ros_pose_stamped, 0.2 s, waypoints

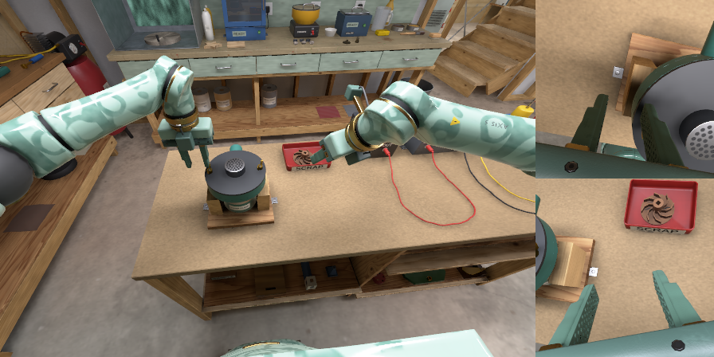R 492 -192 1071, 51 19 -84, 34 -94 0, 58. L 545 136 1028, 0 1 -100, -1 -100 -1, 36. Base. Head -6 49. Camera 127 -8 1419, 65 -7 -75, -10 -99 0
right_pose: {position: {x: 0.4921, y: -0.1916, z: 1.0706}, orientation: {x: -0.944, y: -0.166, z: -0.280, w: 0.051}}
right_gripper: {position: 0.0583}
left_pose: {position: {x: 0.5448, y: 0.1357, z: 1.0283}, orientation: {x: -1.000, y: 0.005, z: 0.002, w: 0.007}}
left_gripper: {position: 0.0356}
base: {forward: 0.0000, left: 0.0000, turn_left: 0.000}
head: {pan: -0.104, tilt: 0.852}

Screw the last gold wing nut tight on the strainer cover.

right_pose: {position: {x: 0.4925, y: -0.1910, z: 1.0707}, orientation: {x: -0.944, y: -0.166, z: -0.279, w: 0.052}}
left_pose: {position: {x: 0.5391, y: 0.1152, z: 1.0277}, orientation: {x: -1.000, y: 0.004, z: 0.000, w: 0.010}}
left_gripper: {position: 0.0361}
base: {forward: 0.0004, left: 0.0004, turn_left: 0.000}
